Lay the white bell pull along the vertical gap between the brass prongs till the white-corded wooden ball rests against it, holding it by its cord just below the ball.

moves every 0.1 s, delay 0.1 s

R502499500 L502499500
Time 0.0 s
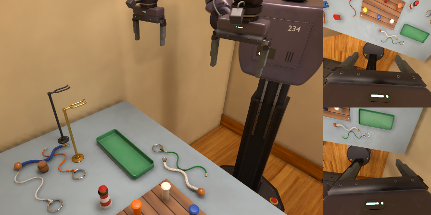C534 R488576476500600500417500556110e535504536 L547567392500600500418500557110e631489415

B503502501
B510507504
B520514508
B530521512
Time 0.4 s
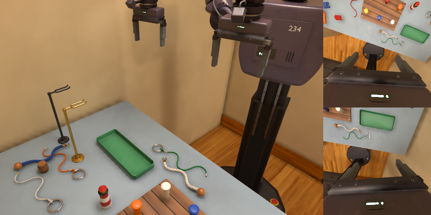C534 R488576473500600499417501556110e534504533 L548566389500600499417500556110e632489413

B538527515
B543531517
B545533518
B546534519
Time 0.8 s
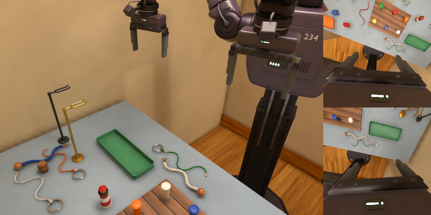C534 R489576443500600500414500552110e532504509 L553567362500600500414500552110e635489394

B545533518
B541529516
B535525514
B527520512
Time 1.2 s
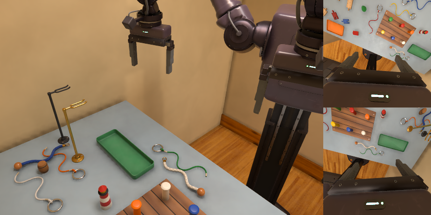C534 R492576412500600500412500547110e532504480 L560567335500600500412500547110e641489370

L501499504 B519514508
B509506504
hold
hold
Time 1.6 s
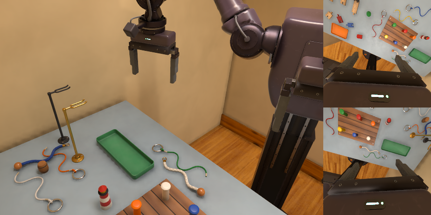C534 R494576401500600501411500545110e532504467 L564567325500600500411500545110e644489360

hold
hold
hold
hold
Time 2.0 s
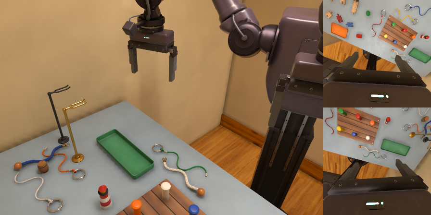C534 R493576403500600500411500545110e532504467 L563566327500600500411500545110e643489360

hold
hold
hold
R499510504500498500460
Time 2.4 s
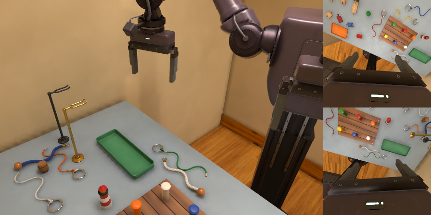C534 R493576402500600500411500545110e532504467 L563566326500600500411500545110e643489360

R498523505500494500460
R497534508500489500460
R497542510500485501460
R500546509500483501460
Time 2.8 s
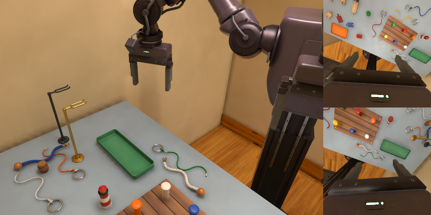C534 R491588405500600500406500534086e529508470 L563567326500600500411500545110e643489360

R503546508500483500461e489512503
R506545507500483500500e489510501
R508545505500483501500e487511499
R510545502499483501500e485512496
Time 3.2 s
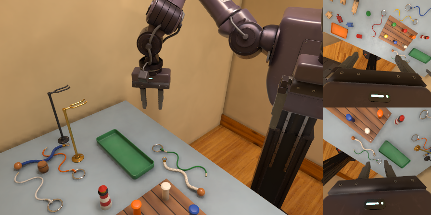C534 R492609408500600500400500507040e524514472 L563566326500600500411500545110e643489360

R512545501499483500500
R514544500500483500500
R517544499500483501500
R519543497500483501500
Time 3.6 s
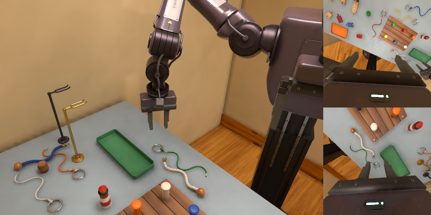C534 R497630408500600500402500481040e516520469 L563567326500600500411500545110e643489360

R521542495500483500500
R522540492500483500500
R523539491499484500500
R525538489499484501500
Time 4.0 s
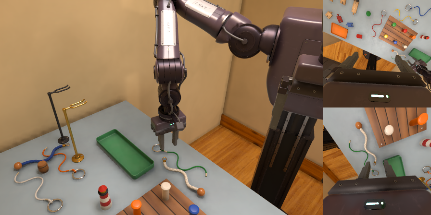C534 R506650405501600500410501456040e505532464 L563567326500600500411500545110e643489360

R527537487500483501500
R528534484500483500500
R528531482500483500500
R526525482500486501500
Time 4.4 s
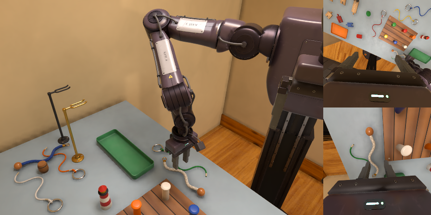C534 R518666398501600500425500434040e498556460 L563567326500600500411500545110e643489360

R522518483500489501500
R515511487500492500500
R510507492500494500500
R506503497
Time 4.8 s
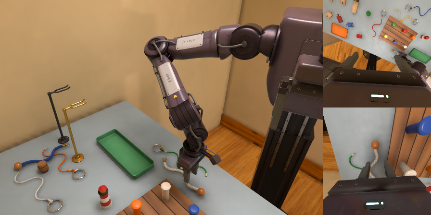C534 R526674392500600500437500423040e498578456 L563567326500600500411500545110e643489360

hold
R501499500
hold
R501500500500500500490
R501506501
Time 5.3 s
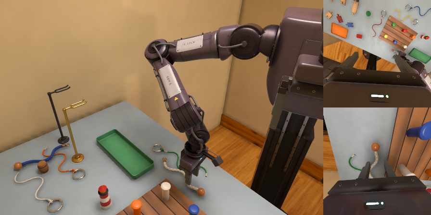C534 R526674391500600500438500422040e499580455 L563567326500600500411500545110e643489360

R501514501500499500500
R501519501
R501521501499498501500
R501519501
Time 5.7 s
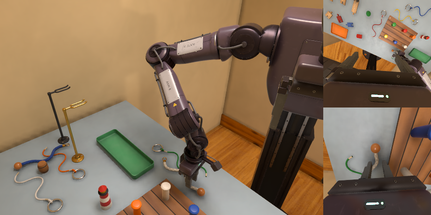C534 R526681391500600500439500421030e500583455 L563567326500600500411500545110e643489360

R501514500
R502510500500500500500
R501506500
R501502501
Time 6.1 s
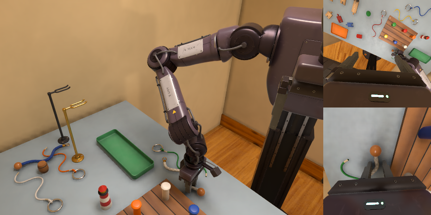C534 R526688391500600500440500420030e501586454 L563567326500600500411500545110e643489360

R501500501
hold
R501499500500500500470
hold
hold
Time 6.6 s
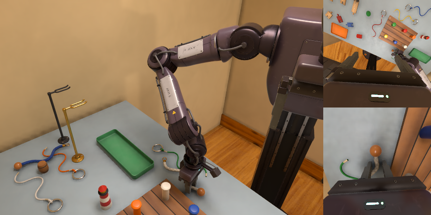C534 R526688391500600500440500420030e501587454 L563567326500600500411500545110e643489360

hold
hold
hold
hold
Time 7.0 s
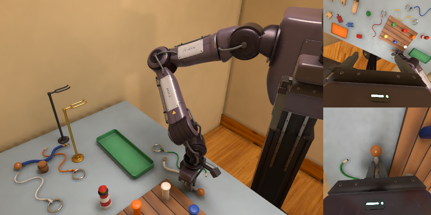C534 R526688391500600500440500420011e501587454 L563567326500600500411500545110e643489360

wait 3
R502499500
hold
hold
R501499501
hold
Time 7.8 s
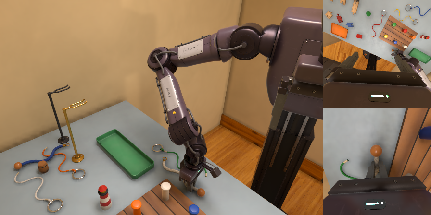C534 R527688391500600500440500420011e501587454 L563567326500600500411500545110e643489360

hold
R499489505
R496478510499500499500
R492468514496500495500
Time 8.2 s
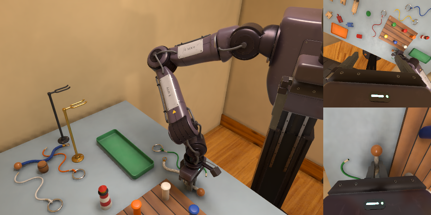C534 R526686392500600500440500420011e501585455 L563567326500600500411500545110e643489360

R491462515493500491500
R490459516492500488500e498409508
R489458517490500487500e511411506
R487457517489500486500e521420506
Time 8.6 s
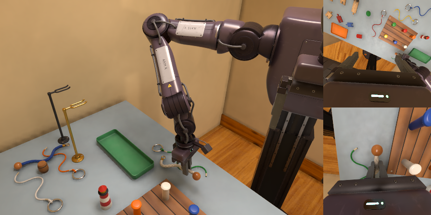C534 R522671398512599491440500420011e498554459 L563567326500600500411500545110e643489360

R486456518489500485500
R483456520488500485500
R481457522488500485500
R480459523488500485500
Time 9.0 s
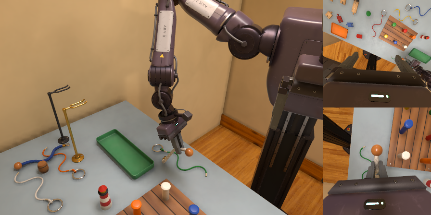C534 R515652406532591475440500420011e509523462 L563567326500600500411500545110e643489360

R478461524488500485500
R476463526489500485500
R475465528489500485500
R473469529489500485500
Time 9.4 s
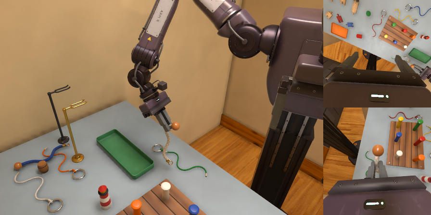C534 R505634417551576461439500420011e517516465 L563567326500600500411500545110e643489360

R470473530488500485500
R471480527489503487500
R476487522491508489500
R480491518493513492500
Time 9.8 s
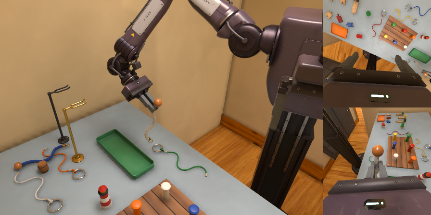C534 R492623429565556448438500422011e514522468 L563567326500600500411500545110e643489360

R481494515494515494500
R482495514493516494500
R481497513493516494500
R480499512493516495500
